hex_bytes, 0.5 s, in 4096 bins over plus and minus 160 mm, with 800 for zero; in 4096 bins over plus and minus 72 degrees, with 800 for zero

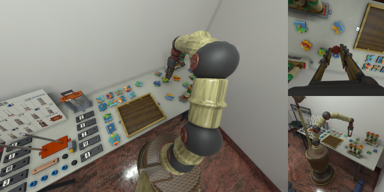R 223 599 614, 0 100 -1, -76 -1 -64, 29. Base. Head -9 56. Camera 823, 0 83 56, 100 0 0

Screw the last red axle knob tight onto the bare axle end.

BF539771A80180275FD9C800800800800800
